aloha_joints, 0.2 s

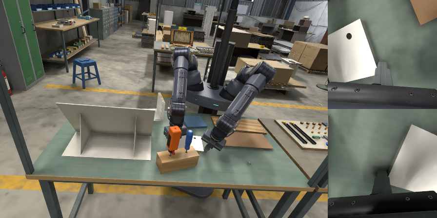R joints -12 72 -8 62 -12 51 -26, 603 -85 19, -1 4 -100, -69 72 4, 0. L joints -2 69 3 67 -11 55 5, 550 81 18, -19 -24 -95, 10 96 -26, 0. Torso joints 591. Base. Camera 1377 88 682, -83 -27 -49, -37 92 11
[-0.029, 1.211, 0.060, 1.172, -0.183, 0.966, 0.086, 0.00, -0.206, 1.260, -0.143, 1.074, -0.217, 0.883, -0.462, 0.00, 0.591, 0.000, 0.000, 0.000]

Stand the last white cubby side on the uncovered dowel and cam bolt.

[-0.032, 1.214, 0.064, 1.171, -0.179, 0.961, 0.087, 0.00, -0.208, 1.261, -0.136, 1.076, -0.212, 0.884, -0.463, 0.00, 0.591, 0.000, 0.000, 0.000]
